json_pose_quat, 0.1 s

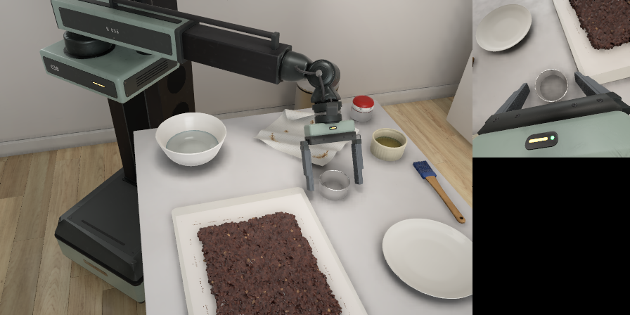R 126 882 930, 44 41 -80, 68 -73 0, 110. Camera 885 1084 1633, -65 -41 -64, -53 85 0
{"arm": {"position": [0.126, 0.882, 0.930], "rotation": [0.115, -0.882, -0.348, -0.297], "gripper": 0.110}}

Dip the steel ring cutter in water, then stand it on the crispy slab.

{"arm": {"gripper": 0.070}}
